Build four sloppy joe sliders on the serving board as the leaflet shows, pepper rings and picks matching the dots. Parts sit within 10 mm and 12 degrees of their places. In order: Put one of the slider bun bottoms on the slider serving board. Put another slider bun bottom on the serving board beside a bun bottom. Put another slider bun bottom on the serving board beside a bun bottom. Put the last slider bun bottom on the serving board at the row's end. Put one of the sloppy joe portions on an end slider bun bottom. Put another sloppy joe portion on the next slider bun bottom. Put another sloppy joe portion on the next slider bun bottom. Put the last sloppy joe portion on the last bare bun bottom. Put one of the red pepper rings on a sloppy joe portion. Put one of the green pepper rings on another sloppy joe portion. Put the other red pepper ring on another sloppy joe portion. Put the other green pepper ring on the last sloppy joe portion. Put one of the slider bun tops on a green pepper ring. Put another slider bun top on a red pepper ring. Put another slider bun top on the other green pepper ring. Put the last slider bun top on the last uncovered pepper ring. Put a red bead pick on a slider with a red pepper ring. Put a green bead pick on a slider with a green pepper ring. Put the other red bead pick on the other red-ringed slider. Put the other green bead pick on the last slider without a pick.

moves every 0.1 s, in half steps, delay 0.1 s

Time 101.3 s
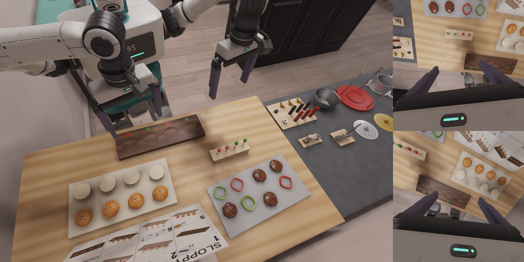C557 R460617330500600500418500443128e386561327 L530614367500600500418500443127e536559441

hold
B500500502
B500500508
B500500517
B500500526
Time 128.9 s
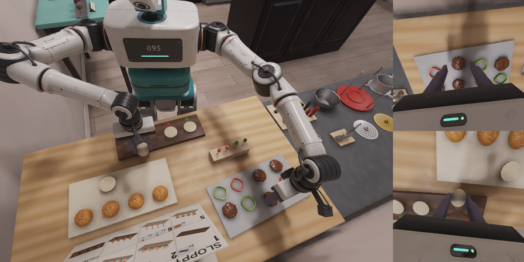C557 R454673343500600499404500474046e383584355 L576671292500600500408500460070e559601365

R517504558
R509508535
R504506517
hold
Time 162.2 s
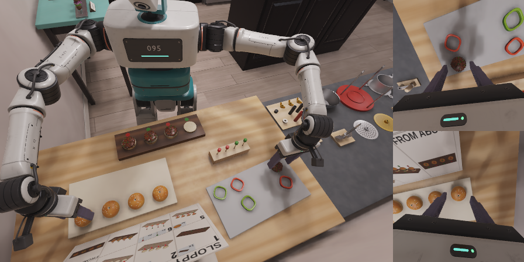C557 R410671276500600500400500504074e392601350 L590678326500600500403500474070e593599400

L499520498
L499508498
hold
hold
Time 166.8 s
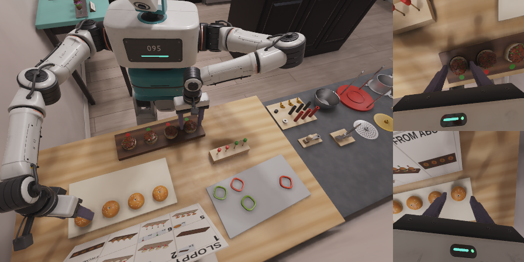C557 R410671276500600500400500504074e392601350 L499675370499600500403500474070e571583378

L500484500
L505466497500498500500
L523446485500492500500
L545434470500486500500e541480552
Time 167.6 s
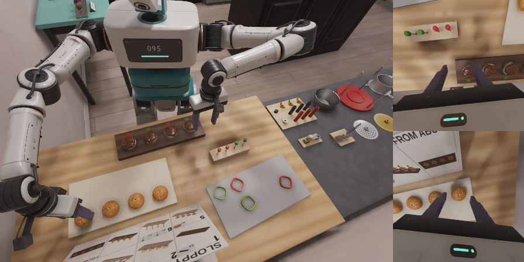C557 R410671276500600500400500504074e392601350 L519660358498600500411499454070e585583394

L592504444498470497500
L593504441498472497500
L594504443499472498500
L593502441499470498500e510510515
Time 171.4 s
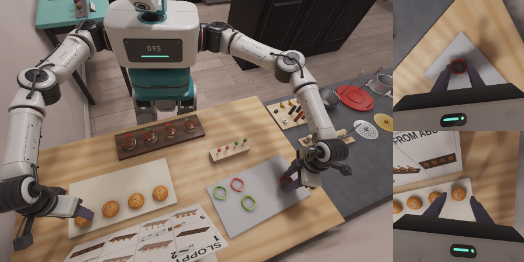C557 R410671276500600500400500504074e392601350 L595678309500600500478500403048e581600383

L465416509
L438424515500502500500e509452525
L413448521500504500500
L400474526501504502500
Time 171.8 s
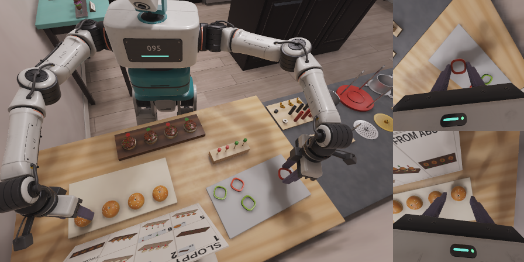C557 R410671277500600500400500504074e392601350 L583662313501600499476499403048e583591388

L394490525501504502500
L391498524501504502500
L388500524501504502500e489482495
L390502525501504502500
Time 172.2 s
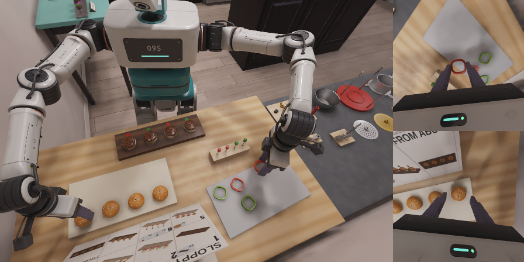C557 R410671276500600500400500504074e392601350 L559661318501600499473499404048e583587389

L390500525501504502500
L390500525501504502500
L391500527501504502500
L391500527501506502500e464480471
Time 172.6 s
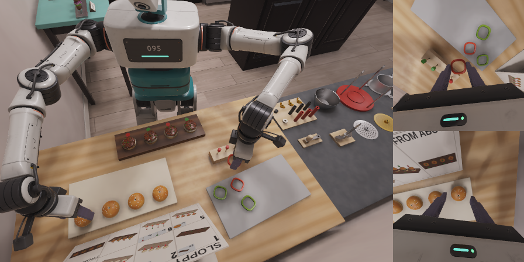C557 R410671276500600500400500504074e392601350 L535661324501600499470500404048e578584385

L391500524e457478468
L391500524501504502500e452482464
L391500524501504502500e450484464
L392500526500504500500e442484464
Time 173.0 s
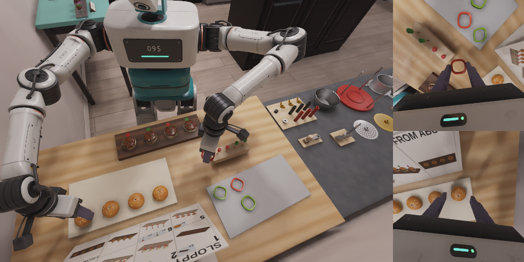C557 R410671276500600500400500504074e392601350 L511661329501600500467500406048e567579377

L391500524498506501500e438486464
L391500524e432488466
L392498526501504502500e426490468
L391500524501504502500e422494470
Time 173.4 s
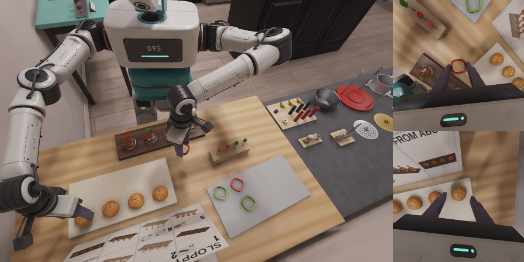C557 R410671276500600500400500504074e392601350 L487661335501600500464500407048e551576369

L390500525501504502500e417494473
L391500524499504503500
L391498524498506501500
L392500526
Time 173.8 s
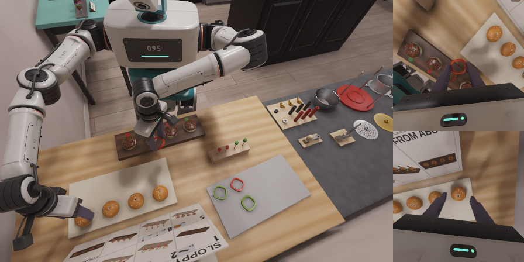C557 R410671276500600500400500504074e392601350 L462660341501600500461500408048e532576364

L392504526501504502500
L396514524499504503500
L406524521498504501500
L437530513e440516504
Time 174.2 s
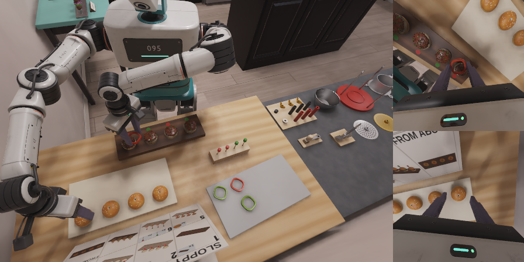C557 R410671276500600500400500504074e392601350 L440663346501600500458500409048e511580363

L470532505499502503500
L493520500
hold
hold
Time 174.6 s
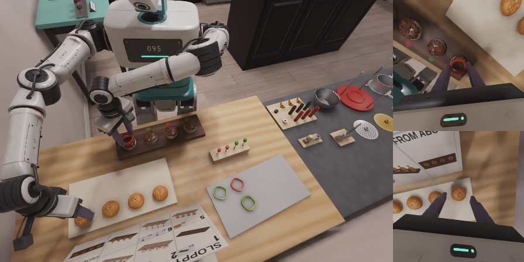C557 R410671276500600500400500504074e392601350 L436668347500600500457500410048e507582363

L500500500
L500502500
L502512499
L502520499
L500518500
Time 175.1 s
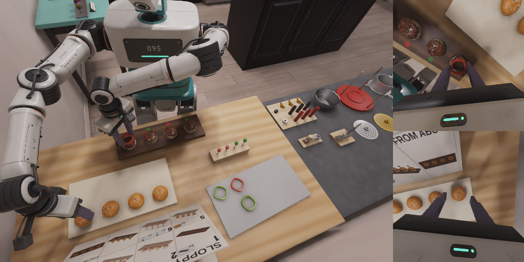C557 R410671276500600500400500504074e392601350 L436670347500600500457500410048e507583362

L500512500502500499519
hold
hold
hold
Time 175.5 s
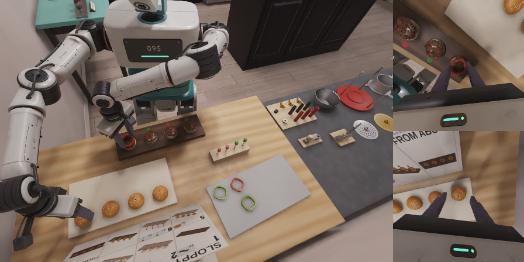C557 R410671276500600500400500504074e392601350 L436672347500600500457500410048e507584362

hold
hold
hold
hold
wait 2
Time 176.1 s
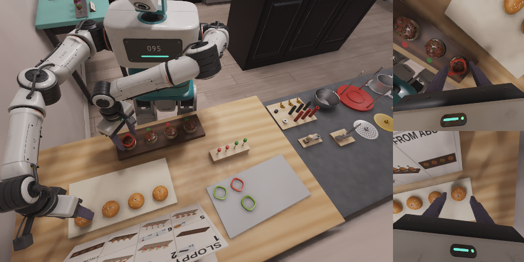C557 R410671276500600500400500504074e392601350 L436672347500600500457500410067e507584362

L502498499
L509490496
L522484490500502500500
L551484476500504500500
L577488464500506500500
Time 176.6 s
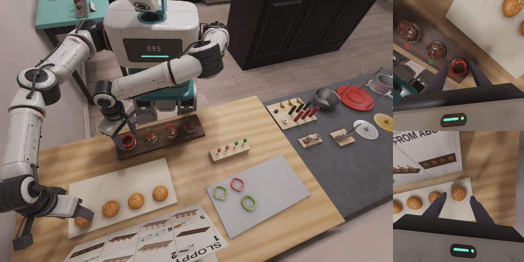C557 R410671276500600500400500504074e392601350 L440669345500600500456500410067e512582362

L591494456500508500500
L594498457500508500500
L594502457500508500500e574498504
L594502454499508498500
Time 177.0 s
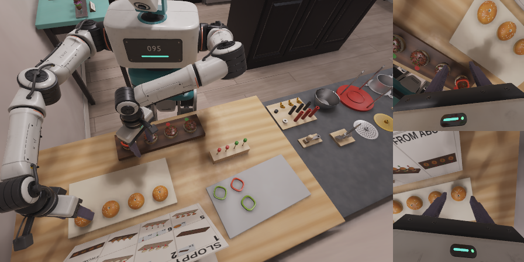C557 R410671276500600500400500504074e392601350 L460668336499600500451500413067e530582361

L594500454501508497500
L594502457502508499500
L596502456500508500500
L594500454499508498500
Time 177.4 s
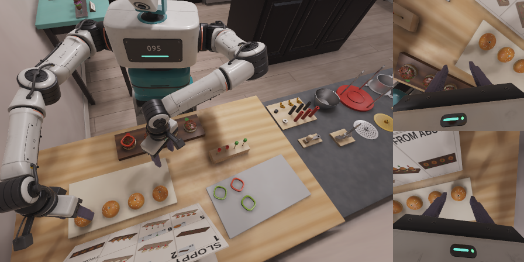C557 R410671276500600500400500504074e392601350 L480669326499600500446500416067e545584364

L594500454499508498500
L593502455500508500500e544506516
L594502454500508500500e539508515
L594500454499508498500
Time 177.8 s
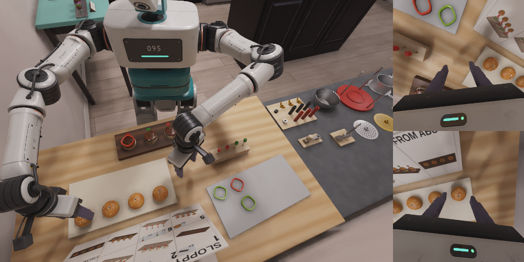C557 R410671276500600500400500504074e392601350 L499669317499600500441500419067e554586366

L594502457501508497500
L593500455499508498500
L594500454500508500500
L596500456500508500500
